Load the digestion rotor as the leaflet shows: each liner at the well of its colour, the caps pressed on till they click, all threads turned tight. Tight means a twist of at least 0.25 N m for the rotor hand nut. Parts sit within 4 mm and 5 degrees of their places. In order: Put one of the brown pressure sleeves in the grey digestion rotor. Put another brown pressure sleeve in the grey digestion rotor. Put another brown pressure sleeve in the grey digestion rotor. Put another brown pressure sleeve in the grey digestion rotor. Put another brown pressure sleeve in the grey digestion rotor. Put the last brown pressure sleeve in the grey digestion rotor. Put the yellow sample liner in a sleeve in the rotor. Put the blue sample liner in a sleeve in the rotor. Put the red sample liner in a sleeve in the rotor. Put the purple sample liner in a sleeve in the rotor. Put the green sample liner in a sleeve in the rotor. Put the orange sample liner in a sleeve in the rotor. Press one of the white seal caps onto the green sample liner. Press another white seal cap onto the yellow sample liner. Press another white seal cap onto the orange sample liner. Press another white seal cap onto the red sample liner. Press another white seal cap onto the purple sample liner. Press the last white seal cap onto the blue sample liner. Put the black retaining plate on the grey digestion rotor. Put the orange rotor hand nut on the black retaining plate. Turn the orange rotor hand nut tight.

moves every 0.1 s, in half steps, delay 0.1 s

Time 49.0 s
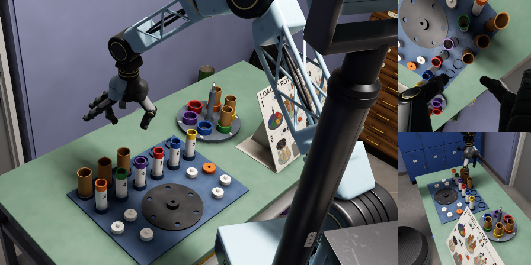C538 R463733546501600507401500513071t500452676i530624657m500546678r470625657e537592487

R491564489
R500546498
R502530500
R500518500
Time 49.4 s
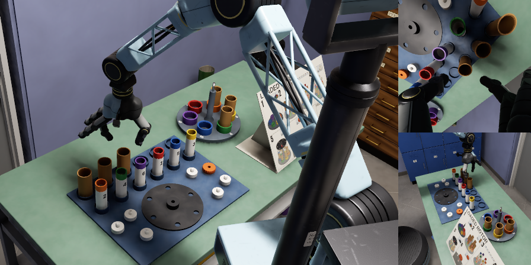C538 R461745543501600507401500513071t500452676i530624657m500546678r470625657e531599489

R500512500
hold
hold
hold
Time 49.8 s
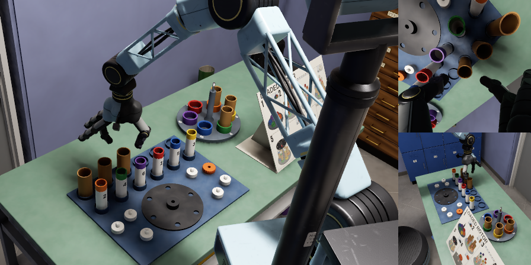C538 R461747543501600507401500513071t500452676i530624657m500546678r470625657e530600490

hold
R502512500t500502500m500498500
R500524502t500505500m500495500
R500540502
R500546502t500505500m500495500
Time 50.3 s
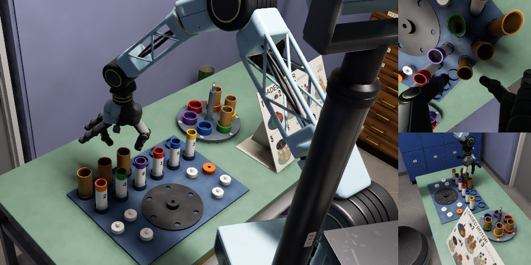C538 R461751543501600507401500513066t500454676i530624657m500543678r470625657e529602490

R500542498t500505500m500495500
R500530498t500505500m500495500
R500520498t500505500m500495500
R500512500t500505500m500495500
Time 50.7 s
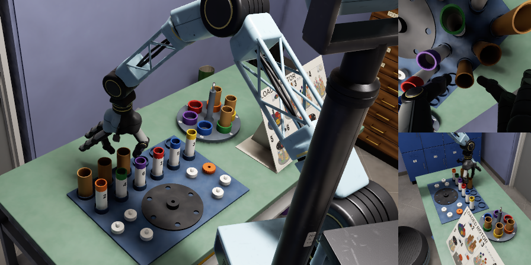C538 R461759543501600507401500513056t500459676i530624657m500538678r470625657e527607492

R500506500t500505500m500495500
Rt500505500m500495500
Rt500505500m500495500
Rt500505500m500495500
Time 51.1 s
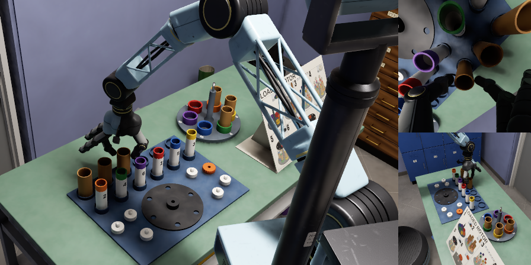C538 R461760543501600507401500513045t500464676i530624657m500532678r470625657e526608493

Rt500505500m500495500
Rt500501500m500498499
R502498500t500505499i500498501m500490497r500497503
R502486500t500511497i500495505m500481494r500493506
R500468500t500515495i500493506m500476491r500493506
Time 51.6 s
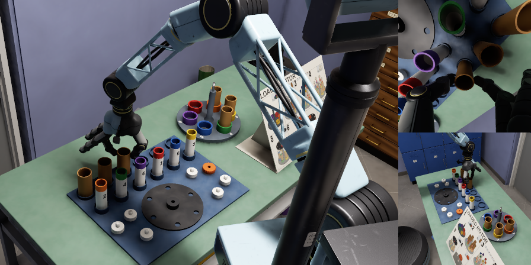C538 R461760543501600507401500513039t500467676i530623658m500529678r470624658e526607493

R502442502i500492506m500478492r500492506
R507424511500498500500t500516495i500492506m500477492r500492506e535460491
R521420534500492500500i500492506r500492506
R538428560500486500500i500492505r500492505
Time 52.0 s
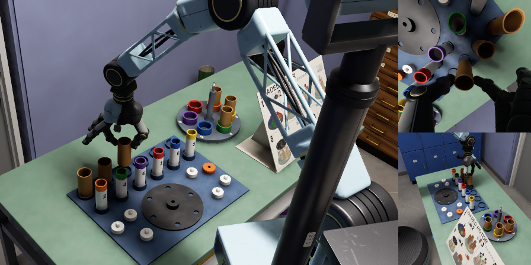C538 R462747545501600507401500512037t500468675i530614665m500528677r470614665e530601491

R550450579498480500500i500492505r500492505
R558470588498474500500i500492505r500492505
R561484594500470500500i500492505r500492505
R561486594500468502500i500492505r500492504
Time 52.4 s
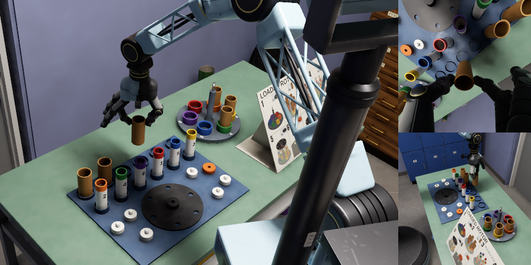C538 R472738562500600507400500495037t500468675i530605671m500528677r470605671e542599496

R561486594500468502500
R561486594500466500500
R559486594500466500500i500499500r500496501
R559486592500468500500
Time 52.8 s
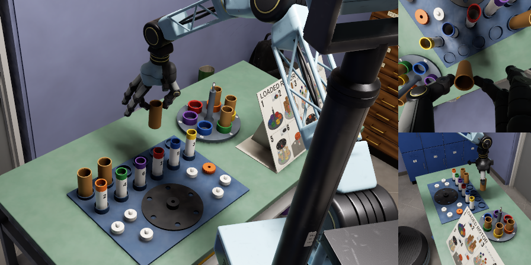C538 R485735582498600506404500471037t500468675i530598675m500528677r470598675e554604506

R561486592500468500500
R561486594500468502500i500498500r500499501
R559486594502468502500
R559486594502468500500i500497501
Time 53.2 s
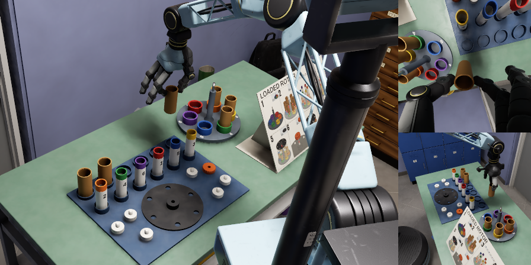C538 R497732601496600505414499449037t500468675i530597675m500528677r470595676e565613515

R559486592500468500500
R559488592500468500500
R559492590502470500500
R554496586502474500500
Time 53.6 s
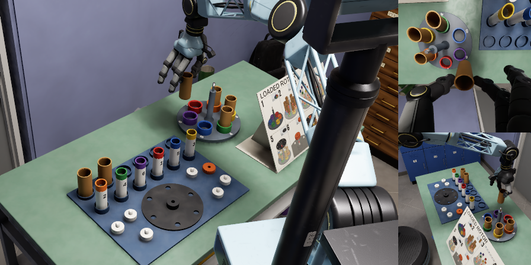C538 R510729621494600504429498430037t500468675i530595676m500528677r470594677e571626523

R547520577502480500500
R541552568502486500500
R528568545
R510566519502498498500
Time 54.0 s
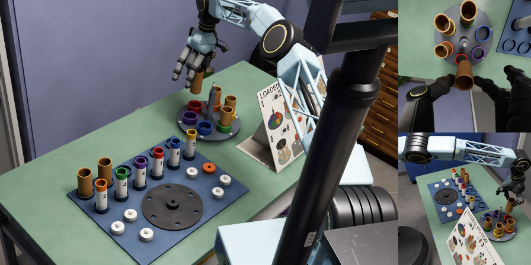C538 R520735637493600503439498421037t500468675i530595676m500528677r470594677e570646529

R500548502
R498532500
R500520500
R500514500
